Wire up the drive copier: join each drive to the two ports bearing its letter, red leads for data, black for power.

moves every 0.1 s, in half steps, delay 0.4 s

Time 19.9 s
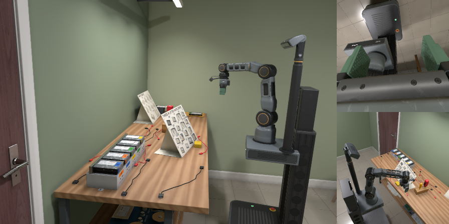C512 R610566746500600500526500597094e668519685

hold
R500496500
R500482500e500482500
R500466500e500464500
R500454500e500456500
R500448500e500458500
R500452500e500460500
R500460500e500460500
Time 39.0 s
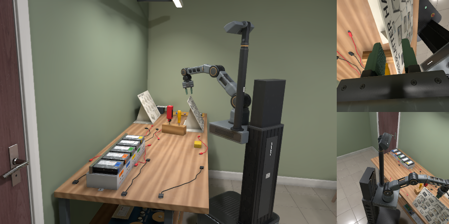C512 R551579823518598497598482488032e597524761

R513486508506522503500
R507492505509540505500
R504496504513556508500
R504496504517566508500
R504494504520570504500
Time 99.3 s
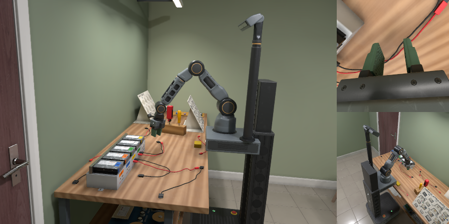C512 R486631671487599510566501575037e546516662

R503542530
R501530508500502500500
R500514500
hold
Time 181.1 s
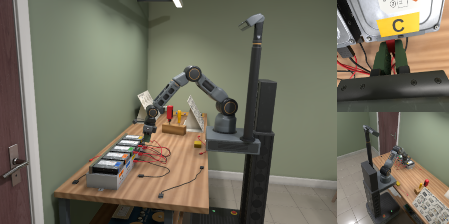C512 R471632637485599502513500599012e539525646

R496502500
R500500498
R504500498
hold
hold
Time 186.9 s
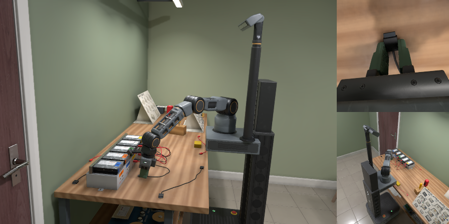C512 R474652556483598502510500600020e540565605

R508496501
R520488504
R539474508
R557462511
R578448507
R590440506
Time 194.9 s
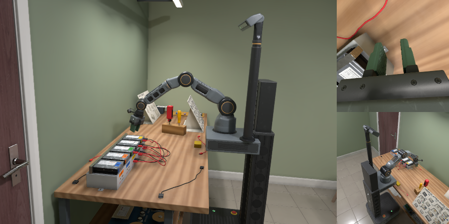C512 R441628681473595514558505582028e528539665

R481546508
R494530501
hold
hold
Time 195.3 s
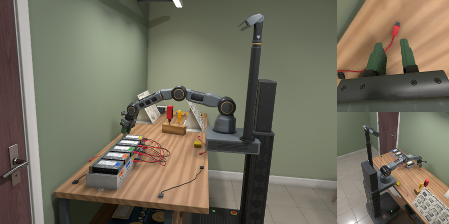C512 R428638689472594519568506574028e521563667

R500500498
hold
hold
R500504500500500500514
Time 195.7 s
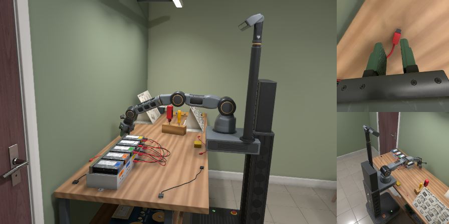C512 R427642689471594519568506573028e520567668

R502510502
R504522502
R506530503
R504534502
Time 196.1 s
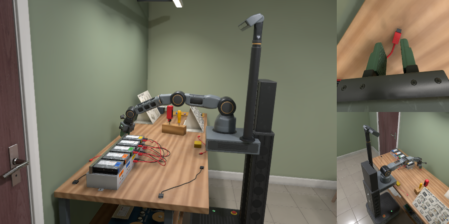C512 R427642689471594519568506573028e520567667

R502530502
R502524500
R500514500
hold
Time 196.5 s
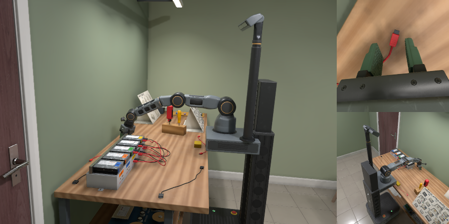C512 R428648690471594519568506573042e520571668

R500504500
hold
R500504500500500502460
R500504500500500502460
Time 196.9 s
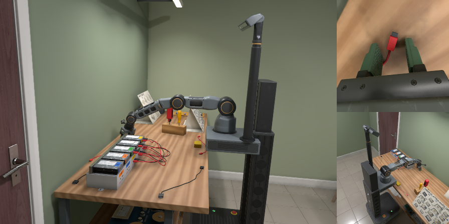C512 R428651690471594519568506573042e520573668

R500504500500500500460
hold
R498504498500500500466
hold
hold
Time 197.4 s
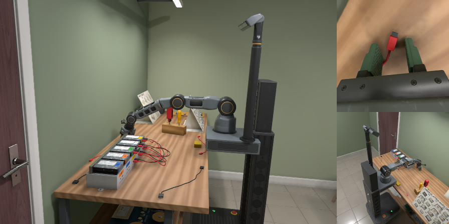C512 R428651690471594519568506573034e520573668

hold
hold
hold
hold
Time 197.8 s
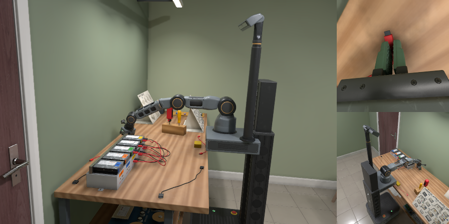C512 R428651690471594520568506573003e520573668

hold
R500504500498500500515
hold
hold
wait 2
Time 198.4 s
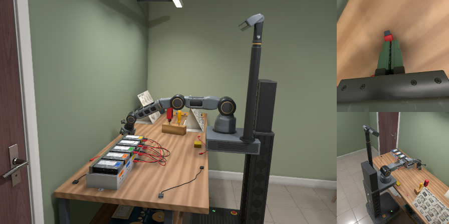C512 R428651690471594519568506573002e520573668

hold
R500504500
hold
hold
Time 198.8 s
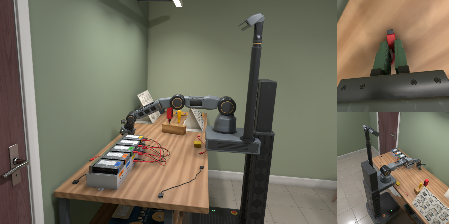C512 R428651690471594519568506573017e520573668

hold
R502494498
R506484497500498500512
R504464496
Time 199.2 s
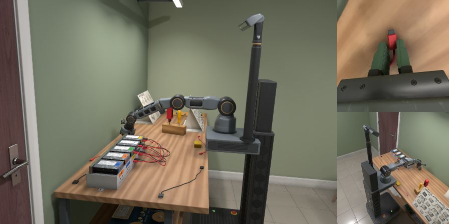C512 R428651690471594519568506573017e520573668

R500454496
R492464499
R488478503
R492492503
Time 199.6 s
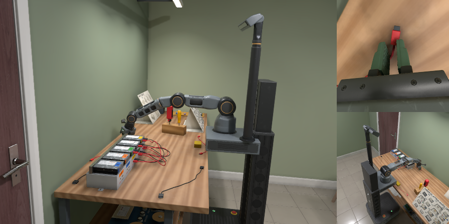C512 R429647689471594519567506574019e520567668

hold
hold
hold
hold
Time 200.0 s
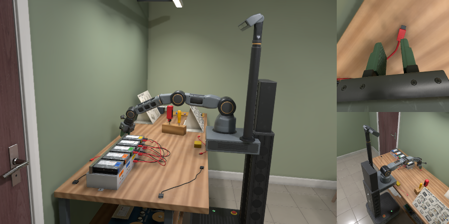C512 R427642689471594519567506574029e520567667

R502502502500500500512
R503508506
R507518511
R511528513500502500500
R511532513
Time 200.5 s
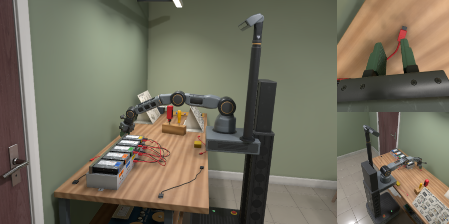C512 R427642689471594519567506574029e520567668

R507534509
R504526504
R500516502
hold
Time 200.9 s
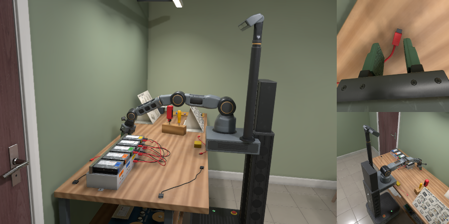C512 R429647692471594519568506573041e520568669

hold
hold
R500504500500500500460
hold
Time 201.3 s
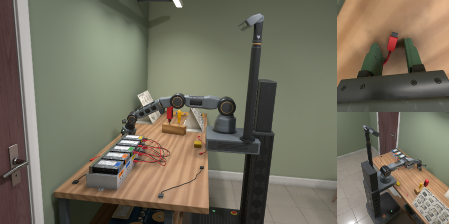C512 R429651692471594519568506573041e520571669

hold
hold
hold
R498502498
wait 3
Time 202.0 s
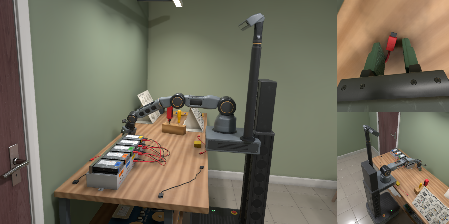C512 R429651693471594519568506573025e520571669

hold
hold
hold
R500490500
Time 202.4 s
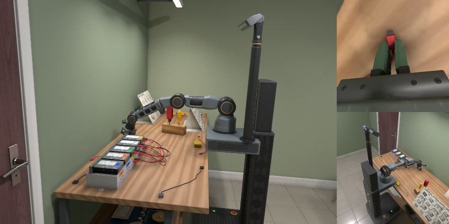C512 R429651693471594519568506573012e520571669

R502476504
R508454519
R514440536
R520430551
R525428561500502498500
R531430568498506498500
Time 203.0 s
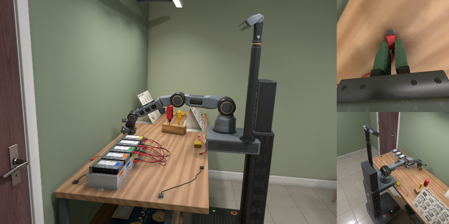C512 R430646694471594519568506573012e521566670

R534436570498508496500
R536440573500508496500
R536440571500508496500
R539436567498508496500
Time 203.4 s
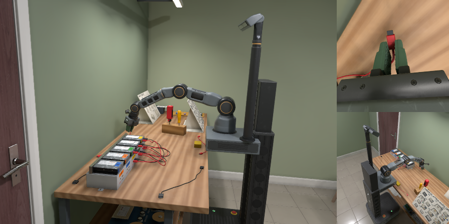C512 R435631707472594519569506572012e525552676

R541432561498510496500
R542426553499510494500
R543422543499510494500
R543416531498510496500
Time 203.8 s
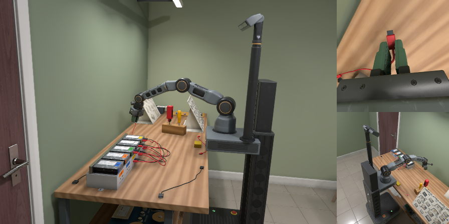C512 R443617722476595520574504568012e530544682

R542412519498510496500
R543410507498510496500
R543410497498508496500
R542408487498508496500
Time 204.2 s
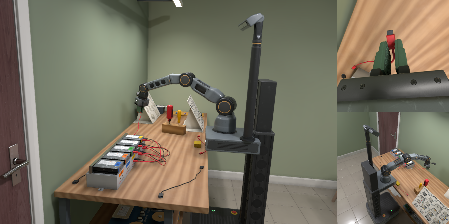C512 R453600732480596521579503562012e537534685

R540410480498508496500
R541414474498506496500
R544414471498504498500
R546418465
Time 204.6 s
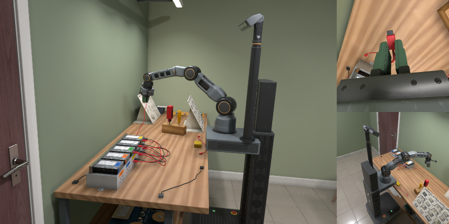C512 R462580732484597521583501556012e545523683

R547422461
R549426455
R552430454
R549438455
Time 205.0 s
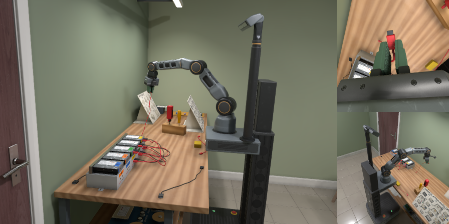C512 R472561726486597521585500553012e555513678

R543448459
R530464469
R518478482
R507490493
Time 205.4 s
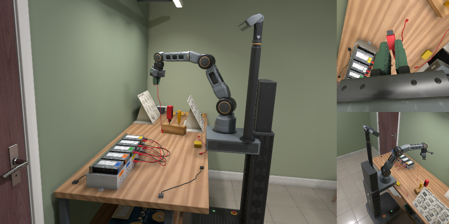C512 R483546716486597521584500554012e567504671

hold
hold
hold
hold
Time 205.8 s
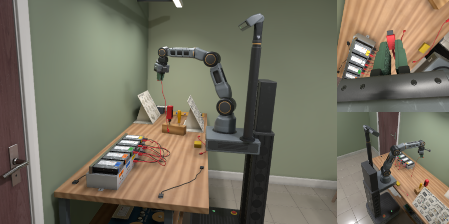C512 R488540711487597521584500553012e572502668

hold
hold
R500500502
hold
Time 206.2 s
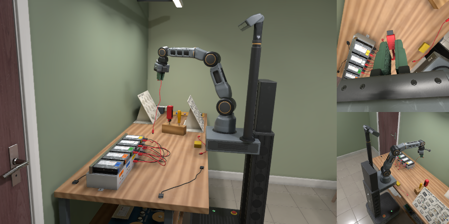C512 R488540711487597521584500554012e572502668

hold
hold
hold
hold
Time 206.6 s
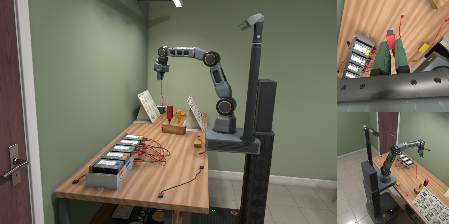C512 R488540711487597521584500554012e572502668

hold
hold
hold
hold
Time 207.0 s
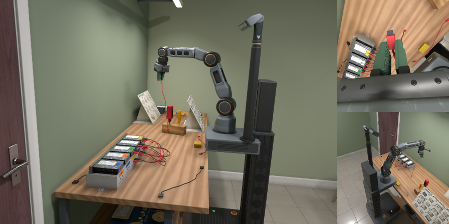C512 R488540711487597521584500554012e572502668

hold
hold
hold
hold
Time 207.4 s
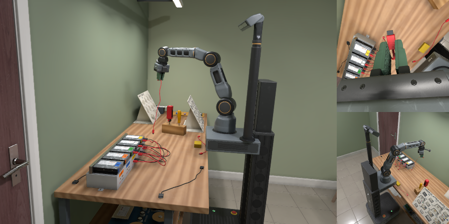C512 R488540711487597521584500554012e572502668

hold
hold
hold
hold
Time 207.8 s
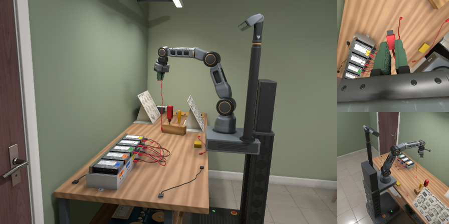C512 R488540711487597521584500554012e572502668

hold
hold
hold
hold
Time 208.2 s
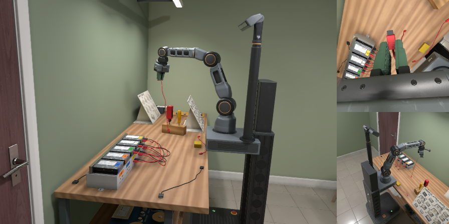C512 R488540711487597521584500554012e572502668

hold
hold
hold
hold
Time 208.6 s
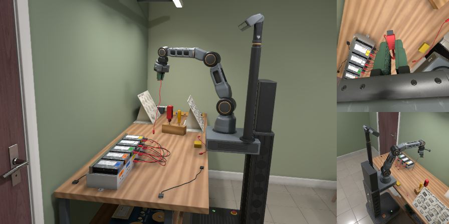C512 R488540711487597521584500554012e572502668

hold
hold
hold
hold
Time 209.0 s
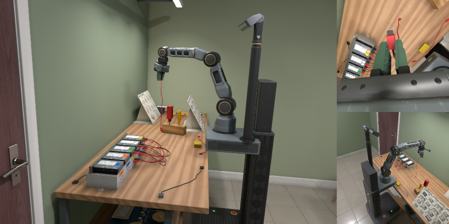C512 R488540711487597521584500554012e572502668

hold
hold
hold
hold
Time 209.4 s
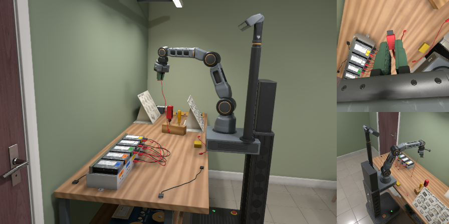C512 R488540711487597521584500554012e572502668

B500500501
B497500506
B491500516
B484500529
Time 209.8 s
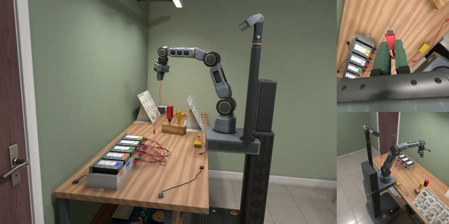C512 R488540711487597521584500554012e572502668

R502496496 B479499541
B474499551
R498500498 B469498558
B464498565
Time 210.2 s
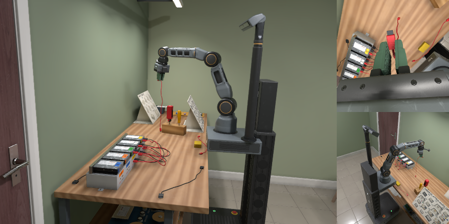C512 R489540706486597520582500557012e575502666

B461497571
B460497574
R500500500 B459497576
B458497575
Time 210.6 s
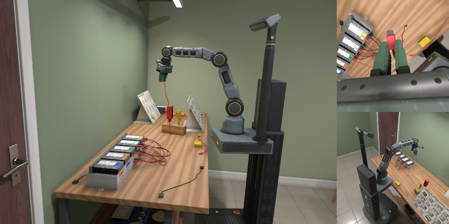C512 R495540682483597517571500570012e586502658

B459497575
B461497572
R500500500 B463497567
B467498559
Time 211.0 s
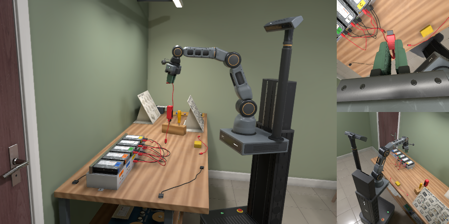C512 R510540654479597513553500585012e605502652

B471498551
B476499542
R498500502 B482499532
B488499521
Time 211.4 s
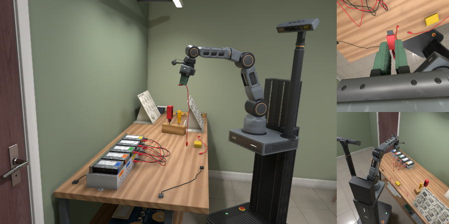C512 R529540632477597508534500594012e622502650

B494499512
R498502502 B502499506
B511499511
B520500523
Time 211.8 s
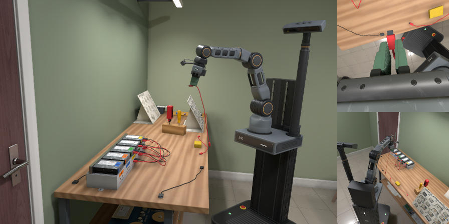C512 R540540623476597506524500597012e631502650

R498500496 B529500536
B537501545
B545502552
B552503560
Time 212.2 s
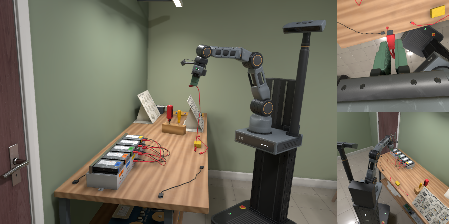C512 R538540618476597505521501598012e628502647

R500500496 B558504564
B562504568
B565505571
R500500498 B568505574
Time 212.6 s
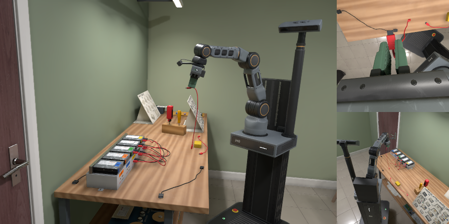C512 R532540587476597501507500600012e617502628

B569505574
B567505571
B565505569
B563505565
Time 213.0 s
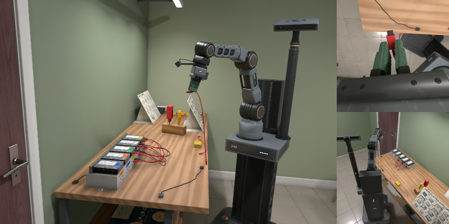C512 R532540540476597496485500599012e606502599

B559504560
B552504553
B545503545
B538503537
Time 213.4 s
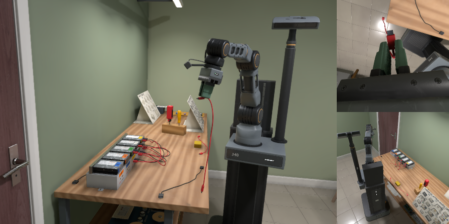C512 R542540494477597491464500593012e601502568

B530502528
R498500502 B520502519
B511501509
R497498506
